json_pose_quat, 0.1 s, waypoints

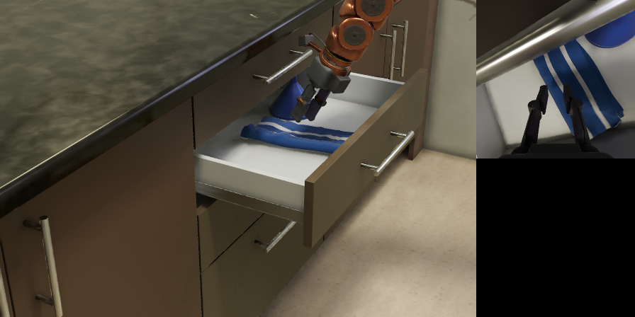R 314 623 78, 17 40 -90, 60 -77 -23, 28. Camera -1191 815 779, 88 -3 -47, -4 -100 -2
{"arm": {"position": [0.314, 0.623, 0.078], "rotation": [0.171, -0.928, -0.296, -0.148], "gripper": 0.028}}

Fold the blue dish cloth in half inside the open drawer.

{"arm": {"position": [0.307, 0.625, 0.076], "rotation": [0.145, -0.907, -0.371, -0.139]}}
